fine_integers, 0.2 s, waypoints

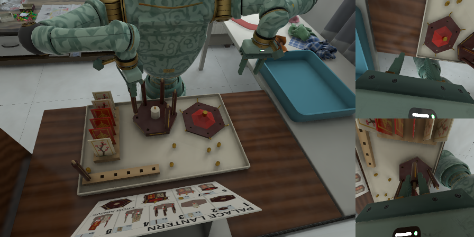R 447 -190 207, 0 1 -100, -94 -33 0, 17. L 438 255 249, 0 1 -100, -9 -100 -1, 52. Base. Camera 954 -164 721, -57 17 -80, 20 98 7
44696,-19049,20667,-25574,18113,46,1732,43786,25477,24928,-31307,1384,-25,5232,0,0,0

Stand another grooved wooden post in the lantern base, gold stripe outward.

43758,-19046,18916,-25790,17863,185,31,43786,25449,24946,-31293,1383,-170,5232,0,15,1
